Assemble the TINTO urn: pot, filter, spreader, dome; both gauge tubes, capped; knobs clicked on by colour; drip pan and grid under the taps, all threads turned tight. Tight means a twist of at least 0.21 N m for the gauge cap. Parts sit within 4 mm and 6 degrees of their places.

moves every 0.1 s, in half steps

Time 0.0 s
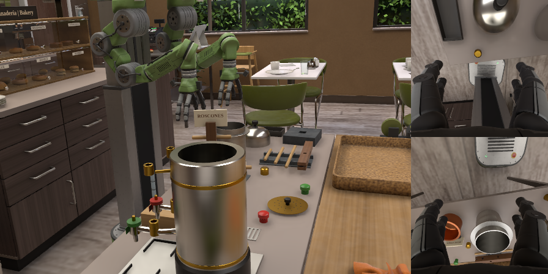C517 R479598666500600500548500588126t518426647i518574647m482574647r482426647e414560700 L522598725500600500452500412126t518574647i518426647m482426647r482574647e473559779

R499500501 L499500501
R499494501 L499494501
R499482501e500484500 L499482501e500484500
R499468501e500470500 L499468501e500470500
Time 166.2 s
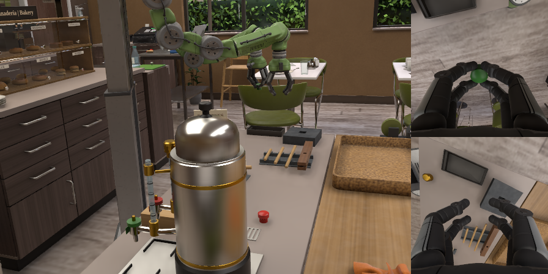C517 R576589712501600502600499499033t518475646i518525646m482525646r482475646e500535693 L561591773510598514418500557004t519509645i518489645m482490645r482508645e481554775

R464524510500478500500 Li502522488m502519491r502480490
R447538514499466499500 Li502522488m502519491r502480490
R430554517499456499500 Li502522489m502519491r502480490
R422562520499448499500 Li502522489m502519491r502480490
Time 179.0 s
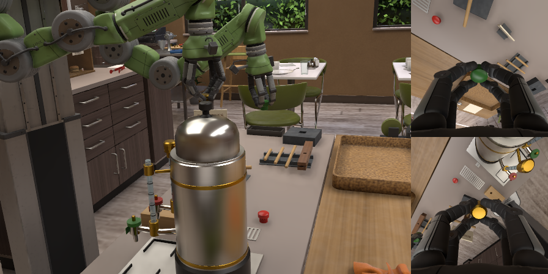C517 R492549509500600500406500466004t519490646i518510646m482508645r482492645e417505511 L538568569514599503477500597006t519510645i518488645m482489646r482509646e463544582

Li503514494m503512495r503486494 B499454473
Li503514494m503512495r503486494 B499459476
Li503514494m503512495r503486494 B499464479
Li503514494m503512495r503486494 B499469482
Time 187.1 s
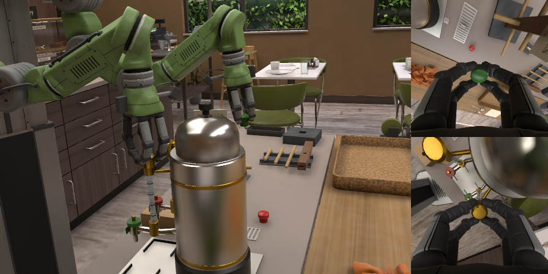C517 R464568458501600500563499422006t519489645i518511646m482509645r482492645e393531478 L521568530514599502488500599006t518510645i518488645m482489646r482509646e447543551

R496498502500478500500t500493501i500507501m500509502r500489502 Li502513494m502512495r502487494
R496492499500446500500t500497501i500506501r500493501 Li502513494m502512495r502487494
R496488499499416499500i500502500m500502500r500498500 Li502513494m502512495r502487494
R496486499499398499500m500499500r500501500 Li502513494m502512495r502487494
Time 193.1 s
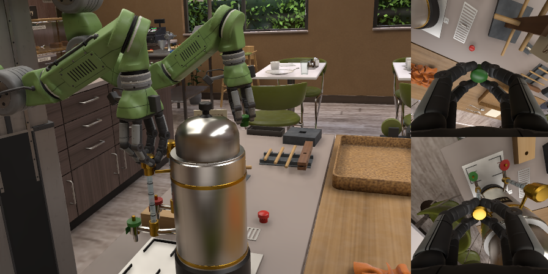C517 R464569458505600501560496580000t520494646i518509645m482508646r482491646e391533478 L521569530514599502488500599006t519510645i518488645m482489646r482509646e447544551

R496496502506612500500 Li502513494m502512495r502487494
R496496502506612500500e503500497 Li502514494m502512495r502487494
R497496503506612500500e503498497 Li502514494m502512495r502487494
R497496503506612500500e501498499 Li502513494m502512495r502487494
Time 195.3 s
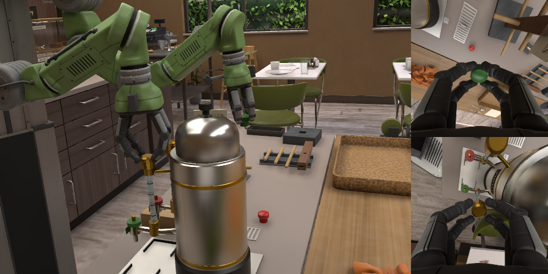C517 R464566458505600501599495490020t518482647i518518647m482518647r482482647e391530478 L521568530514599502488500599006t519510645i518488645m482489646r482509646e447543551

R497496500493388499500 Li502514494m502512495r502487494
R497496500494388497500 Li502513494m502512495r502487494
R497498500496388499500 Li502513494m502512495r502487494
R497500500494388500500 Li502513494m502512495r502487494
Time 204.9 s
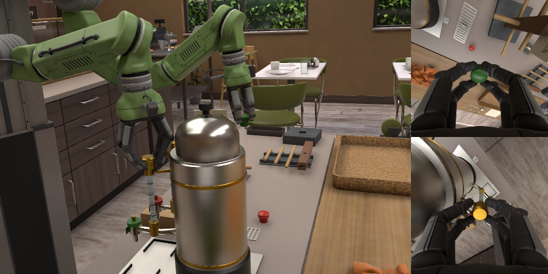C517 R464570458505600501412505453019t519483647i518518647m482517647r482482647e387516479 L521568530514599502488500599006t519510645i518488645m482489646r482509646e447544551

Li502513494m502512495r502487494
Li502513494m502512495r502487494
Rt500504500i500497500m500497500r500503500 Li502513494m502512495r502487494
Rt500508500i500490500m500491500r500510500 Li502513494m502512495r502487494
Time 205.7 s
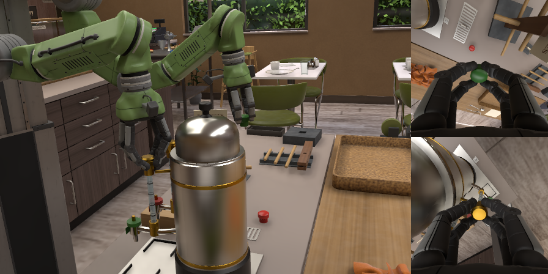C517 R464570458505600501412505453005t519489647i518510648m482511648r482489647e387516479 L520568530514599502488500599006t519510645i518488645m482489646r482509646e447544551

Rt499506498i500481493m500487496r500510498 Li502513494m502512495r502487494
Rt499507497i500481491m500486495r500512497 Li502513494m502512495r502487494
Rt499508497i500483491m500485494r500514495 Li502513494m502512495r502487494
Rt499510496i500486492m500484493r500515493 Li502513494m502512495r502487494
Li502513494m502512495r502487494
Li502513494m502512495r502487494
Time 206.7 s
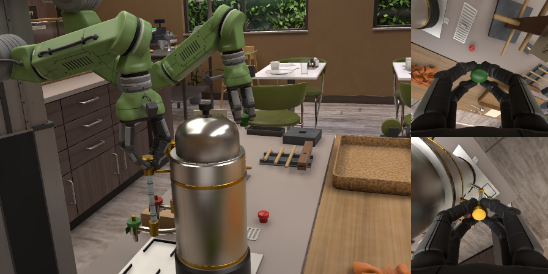C517 R464570458505600501410505458003t518490647i518509647m482509647r482492647e387516479 L520568530514599502488500599006t519510645i518488645m482489646r482509646e447544551

R497498503504580501500t500500499i500499499m500499499r500500499 Li502513494m502513495r502487494
R499498501506598500500t500501499m500499498 Li502513494m502513495r502487494
R499498501506608500500i500497497m500498497r500501498 Li502513494m502513494r502487494
R497498503506610500500t499503499i500494496m500495496r500504497 Li502513494m502513494r502487494
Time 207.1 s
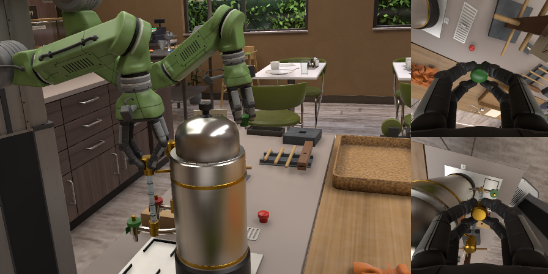C517 R464570458505600501402505521005t519489647i518510647m482510647r482490647e387520479 L521568530514599502488500599006t519510645i518488645m482489646r482509646e447544551

R497498503504610501500t499504499i500492496m500493497r500505497 Li502513494m502513494r502487494
R499498501507610501500t498504499i500490496m500491497r500507497 Li502513494m502512495r502487494
R497498500507610501500t498505499i500489497m500490498r500509497 Li502513494m502512495r502487494
R497498500506610500500 Li502513494m502512495r502487494
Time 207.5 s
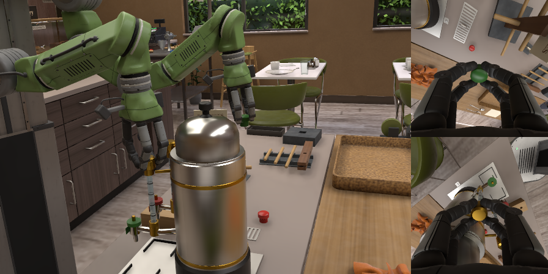C517 R464570458505600501438502579004t518490647i518509646m482509646r482490646e388524479 L521568530514599502488500599006t519510645i518488645m482489646r482509646e447544551

R497498500504610501500t500501499i500499500m500499500r500502500 Li502513494m502512495r502487494
R497498500506608500500t501502499i500498500m500498499r500503500 Li502513494m502512495r502487494
R497500500506608500500t501504498m500497498r500506499 Li502513494m502512495r502487494
R497500500507608501500t500505499i500496499m500495498r500508498 Li502513494m502513495r502487494
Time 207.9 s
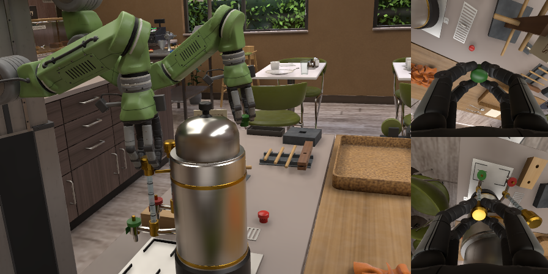C517 R464570458505600500512499599005t519489647i518510647m482510647r482490648e389528478 L521569530514599502488500599006t519510645i518488645m482489646r482509646e447544551

R496500502507608501500t499506498i500494497m500494497r500510496e506510497 Li502513494m502513495r502487494
R496500502506608500500t498506498i500492496m500492497r500510495 Li502513494m502513495r502487494
R496500502506610500500t497506498i500491495m500491496r500511494 Li502513494m502513494r502487494
R496498502506608500500 Li502513494m502513494r502487494
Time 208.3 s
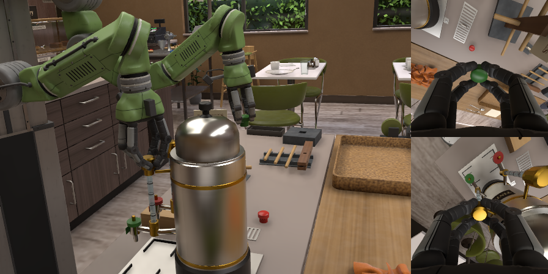C517 R464570458505600501585495553003t518490647i518510647m482510647r482492647e390531478 L521568530514599502488500599006t519510645i518488645m482489646r482509646e447544551

R496498502507608501500t500500499i500497499m500497499r500500499 Li502513494m502513494r502487494
R496498502507608501500i500496499m500495499r500499500 Li502513494m502512495r502487494
R496498502506610500500t501501499i500494498m500493498 Li502513494m502512495r502487494
R496498502506610500500i500492498m500491498r500502501 Li502513494m502513495r502487494
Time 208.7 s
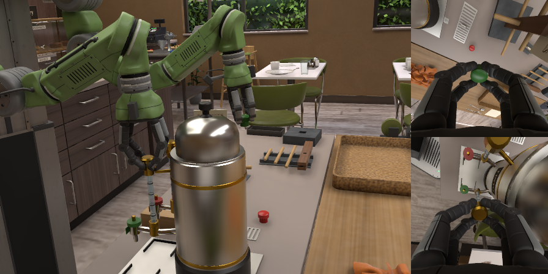C517 R464570458505600501597495478005t519488647i518509647m482510647r482491646e391534478 L521569530514599502488500599006t519510645i518488645m482489646r482509646e447544551

R496498502506610500500t500504499i500491497m500489496 Li502513494m502513495r502487494
R496498502507608501500t500506499m500488495r500503501 Li502513494m502513494r502487494
R496498504507600501500 Li502513494m502513494r502487494
R496498504506586500500t499502499i500499499m500501500r500497500 Li502513494m502513494r502487494
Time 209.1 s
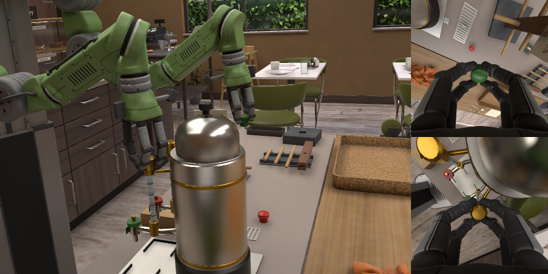C517 R464570457505600501555498417004t520488648i518508648m482507647r482495647e392537477 L520568530514599502488500599006t519510645i518488645m482489646r482509646e447544551

R496498504503558500500t498504498i500499498r500493500 Li502513494m502513495r502487494
R497498506t497507496i500498497r500489500 Li502513494m502512495r502487494
R497496506501508499500t497511495i500495496r500485501 Li502513494m502513494r502486493
Rt498513494i500490495m500497498r500486502 Li502513494m502513494r502487494
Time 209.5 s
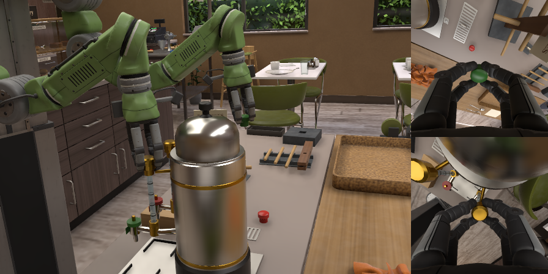C517 R464571458505600501532499405008t517489647i518513647m482511648r482487646e392538477 L521568530514599502488500599006t519510645i518488645m482489646r482509646e447544551

Rt500513495i500486495m500494498r500495503 Li502513494m502513494r502487494
R496496499500500500500t501514495i500483494m500490496r500505501 Li502513494m502513495r502487494
Li502513494m502512495r502487494
Rt501500500i500497500m500495498r500509498 Li502513494m502512494r502486493
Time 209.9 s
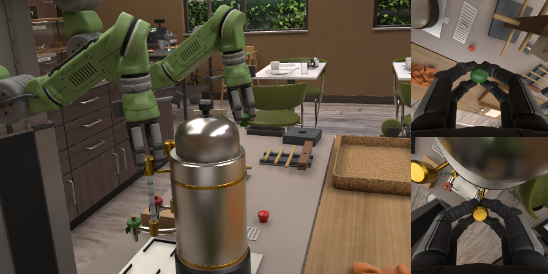C517 R464570458505600501532499405000t519493646i518508646m482511647r482486648e392538477 L521569530514599502488500599006t519510645i518488645m482489646r482509646e447544551

Rt499486501i500509501m500505500r500498499 Li502513494m502513494r502487494
Rt498477500i500515500m500508500r500495498 Li502513494m502513494r502487494
Rt497476498i500512498m500510500r500492497 Li502513494m502513495r502487494
R497498500t499496499i500509498m500506500r500496499 Li502513494m502513495r502487494
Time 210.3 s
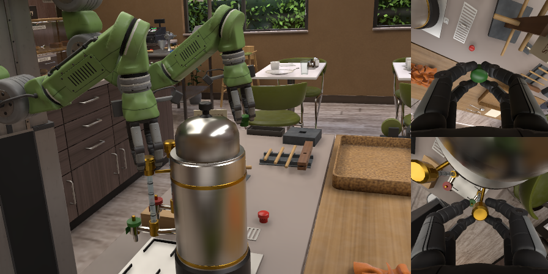C517 R464570458505600501531499405026t517476646i518518647m482516647r482484646e392538477 L521568530514599502488500599006t519510645i518488645m482489645r482509646e447544551

Rt501509501i500499500m500500499r500500501 Li502513494m502513495r502487494
Rt502513501i500496501m500496499r500503501 Li502513494m502513494r502487494
Ri500495502r500503501 Li502513494m502513494r502487494
Rt501504500i500496501 Li502513494m502513494r502487494
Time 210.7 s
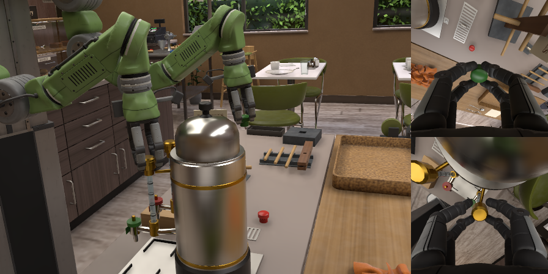C517 R464570458505600501531499405020t518482646i518518646m482517647r482483646e392538477 L521569530514599502488500599006t519510645i518488645m482489646r482509646e447544551

Ri500498500 Li502513494m502513495r502487494
Li502513494m502513495r502487494
Li502513494m502513495r502487494
Li502513494m502513494r502487494
Li502513494m502513494r502487494
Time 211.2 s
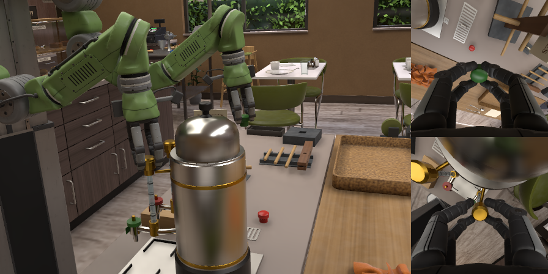C517 R464570458505600501532499405017t519484647i518516647m482516646r482484647e392538477 L521568530514599502488500599006t519510645i518488645m482489646r482509646e447544551

R496498499500490500500 Li502513494m502513494r502487494
R496498499499470499500 Li502513494m502513494r502487494
R496498502497452500500 Li502513494m502513494r502487494
R496498502496438499500 Li502513494m502513495r502487494
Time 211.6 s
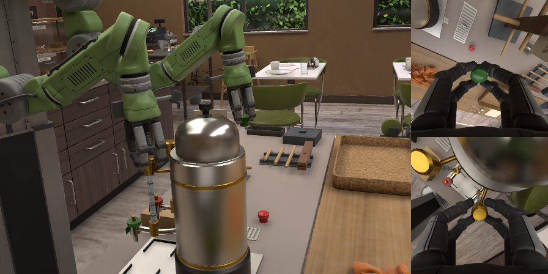C517 R464570458505600501549498413017t519484647i518516647m482516646r482484647e392537477 L521568530514599502488500599006t519510645i518488645m482489646r482509646e447544551

R496500502496436499500 Li502513494m502513495r502487494
R496498499497444500500 Li502513494m502513495r502487494
R497498500499460499500 Li502513494m502513494r502487494
R497498500500480500500 Li502513494m502513494r502487494
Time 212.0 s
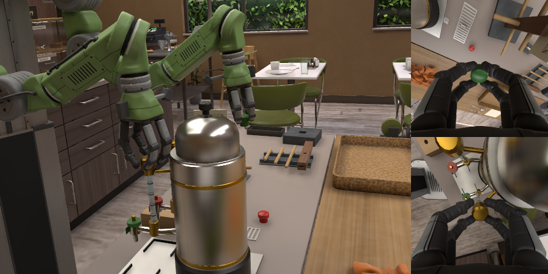C517 R464570458505600501579496439017t519484647i518516647m482516646r482484647e391536478 L521568530514599502488500599006t519510645i518488645m482489646r482509646e447544551

Li502513494m502513494r502487494
R496498499 Li502513494m502513494r502487494
Li502513494m502513494r502487494
Li502513494m502513494r502487494
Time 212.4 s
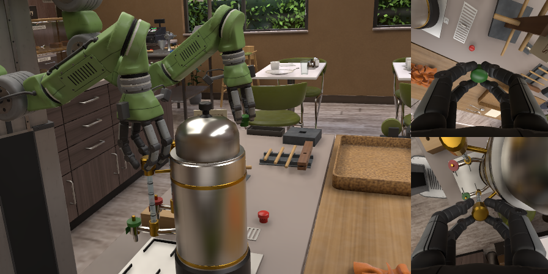C517 R464570458505600501581497441017t519484647i518516647m482516646r482484647e392536477 L521568530514599502488500599006t519510645i518488645m482489646r482509646e447544551

R497498500t500507500i500492500m500492500r500508500 Li502513494m502513494r502487494
Li502513494m502513495r502487494
Li502513494m502513495r502487494
Ri500491499m500492499r500508499 Li502513494m502513494r502487494
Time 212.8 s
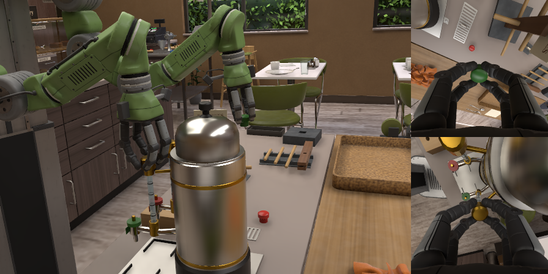C517 R464570458505600501580497441007t519489647i518512647m482512647r482488648e392536477 L521568530514599502488500599006t519510645i518488645m482489646r482509646e447544551

Rt500503500i500488498m500489498r500511498 Li502513494m502513494r502487494
Rt499505499i500486496m500486497r500513496 Li502513494m502513494r502487494
Rt499506498i500485494m500484495r500515494 Li502513494m502513494r502487494
Rt499507497i500485492m500484493r500516492 Li502513494m502513494r502487494
Rt499508496i500487492m500485492r500515492 Li502513494m502513494r502487494
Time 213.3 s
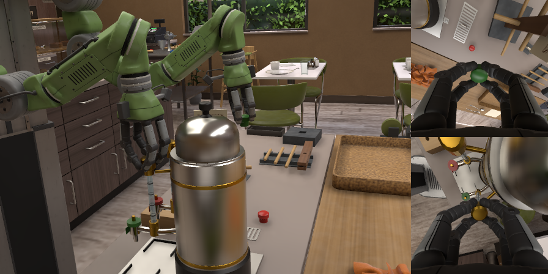C517 R464570458505600501580497441003t518489648i518508648m482509649r482491648e392536477 L521569530514599502488500599006t519510645i518488645m482489646r482509646e447544551

Li502513494m502513494r502487494
Li502513494m502513494r502487494
Li502513494m502513495r502487494
Li502513494m502513495r502487494
R496498502500504500500 Li502513494m502513494r502487494
R496498502501522499500 Li502513494m502513494r502487494
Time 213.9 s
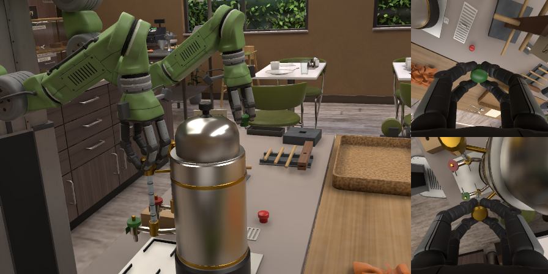C517 R464570458505600501580497440003t518490647i518509647m482509648r482492647e392536477 L521568530514599502488500599006t519510645i518488645m482489646r482509646e447544551

R496498502501544499500 Li502513494m502513494r502487494
R497496500503562500500t500501500i500499500m500498499r500500499 Li502513494m502513494r502487494
R497496500503570500500m500499498r500498500 Li502513494m502513494r502487494
R497496500504568498500t500503499m500498498r500497501 Li502513494m502513494r502487494
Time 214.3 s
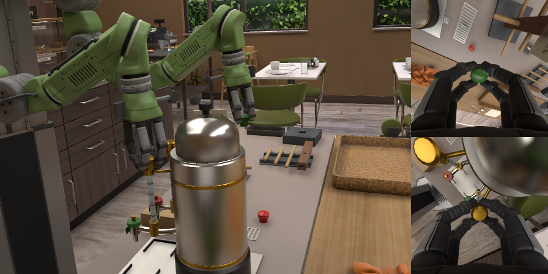C517 R464571458505600500557498418003t519489647i518508646m482509647r482493646e392538477 L521568530514599502488500599006t519510645i518488645m482489646r482509646e447544551

R497496500504558498500t500505498m500497498r500496501 Li502513494m502513494r502487494
R499494501503538500500t500507497m500495498 Li502513494m502513494r502487494
Rt499508496m500494498r500495502 Li502513494m502513494r502487494
Li502513494m502513494r502487494
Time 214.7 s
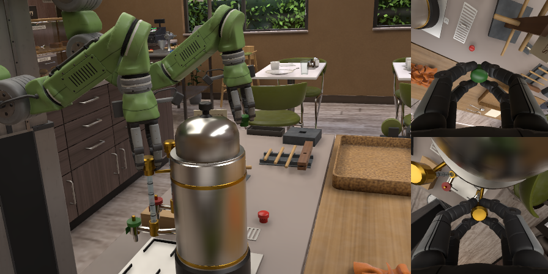C517 R464571458504600500529499404002t519490647i518508646m482509646r482493646e393538477 L520568530514599502488500599006t519510645i518488645m482489646r482509646e447544551

Li502513494m502513494r502487494
Rt499501500m500499500r500499500 Li502513494m502513494r502487494
Rt500492500i500512500m500510500r500488500 Li502513494m502513495r502487494
Rt500488499i500512498m500513499r500488498 Li502513494m502513495r502487494
Rt500487499i500512498m500512498r500488498 Li502513494m502513494r502487494
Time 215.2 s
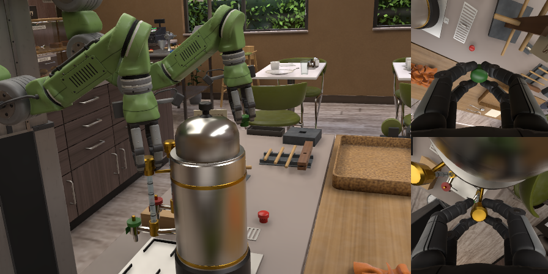C517 R464571458504600500529499404013t519483646i518512645m482515646r482490644e393538477 L521569530514599502488500599006t519510645i518488645m482489646r482509646e447544551

R497492503t500497500i500515499m500506499r500485499 Li502513494m502513494r502487494
Rt500505501i500503502m500499501r500494502 Li502513494m502513494r502487494
Ri500497503m500496502r500501503 Li502513494m502513494r502487494
Ri500494502r500505502 Li502513494m502513494r502487494
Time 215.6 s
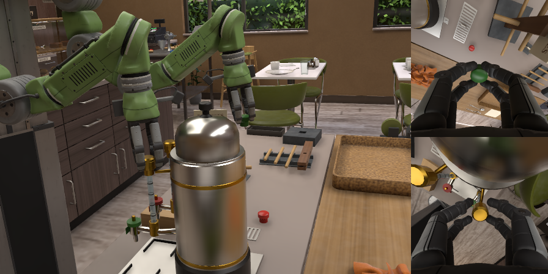C517 R464570458505600500527499404023t519482647i518521646m482519646r482478646e393538477 L521568530514599502488500599006t519510645i518488645m482489646r482509646e447544551

Rr500506501 Li502513494m502513494r502487494
R496498499i500497500m500498500 Li502513494m502513494r502487494
Li502513494m502513494r502487494
Li502513494m502513494r502487494
Li502513494m502513494r502487494
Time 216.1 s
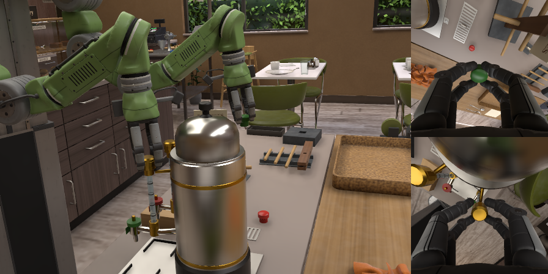C517 R464570458505600501527499404017t519483647i518516647m482516647r482484647e393538477 L521568530514599502488500599006t519510645i518488645m482489646r482509646e447544551

Li502513494m502513494r502487494
R497494500t499496500i500505500m500505500r500495500 L493496496i502513494m502513494r502487494
R497482500 L484494488i502513494m502513494r502487494
R496468496 L469490477499500499500i502513494m502513494r502487494
R492450488 L449484464497500497500i502513494m502513495r502487494
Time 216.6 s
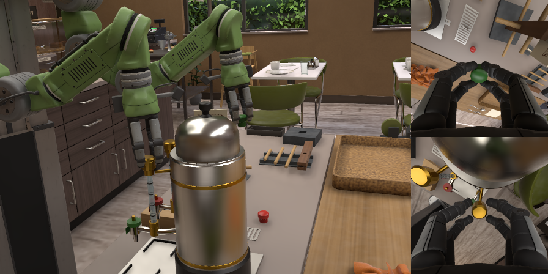C517 R464567458505600501527499404025t518480647i518520647m482520647r482479647e393536477 L518568528515599501488500599006t519510645i518488645m482489646r482509646e445543550

R489438471 L433480449497502497500i502513494m502513495r502487494
R485436448 L421478438497502497500i502513494m502513494r502487494
R484438428 L417478434497502497500i502513494m502513494r502487494
R485438419 L418478433497500497500i502513494m502513494r502487494
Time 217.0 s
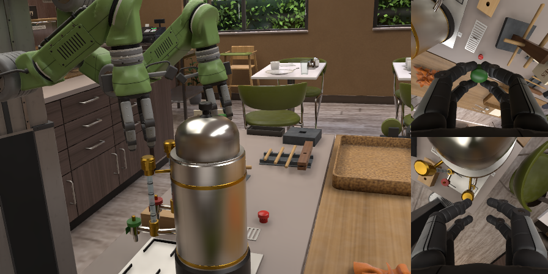C517 R462556450505600501527499404026t518479647i518521647m482521647r482479647e393523472 L505564518517599499489503599006t519510645i518488645m482489646r482509646e434541549

R484436417 L419478434i502513494m502513494r502487494
R484438420 L419478434497502500500i502513494m502513494r502487494
R483438421 L419478434i502513494m502513494r502487494
R483438421 L419478434499502501500i502513494m502513494r502487494
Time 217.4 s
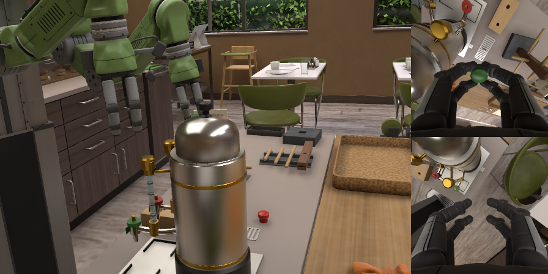C517 R459542430505600501527500404026t518479647i518521647m482521647r482479647e394510464 L486559502519598498490504599006t519510645i518488645m482489646r482509646e425536548

R483438424 L417482434i502513494m502513494r502487494
R484444428 L415492436i502513494m502513494r502487494
R488456442 L415506438499502501500i502513494m502513494r502487494
R491470462 L415520441i502513494m502513494r502487494
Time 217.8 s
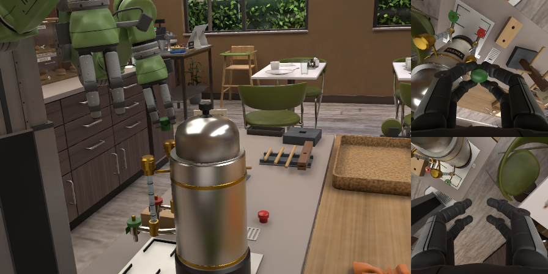C517 R456531416505600501527500404026t518479647i518521647m482521647r482479647e395499455 L469558488518598498491504600006t519510645i518488645m482489646r482509646e420533546

R494482480 L416532447500502503500i502513494m502513494r502487494
Re498484496 L420546454i502513494m502513495r502487494
L430558455499502504500i502513494m502513495r502487494
R497496503 L446570453i502513494m502513494r502487494
